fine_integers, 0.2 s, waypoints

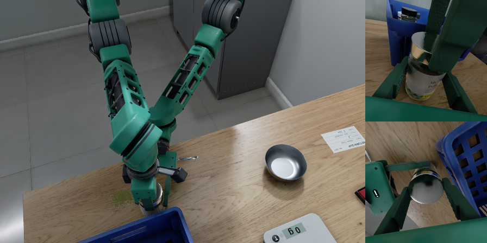R 571 -182 109, 0 0 -100, 99 -14 0, 64. L 577 -184 61, 93 -28 -24, -29 -96 0, 62. Base. Camera 877 -154 781, -60 12 -79, 21 98 -1
57063,-18234,10936,-23757,-20548,3,6376,57682,-18418,6089,23168,-3475,18149,6236,0,0,0

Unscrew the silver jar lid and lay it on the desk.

57061,-18233,11085,-17444,-26127,-4,5099,57638,-18390,6088,23058,-3666,18069,5099,-23,12,0
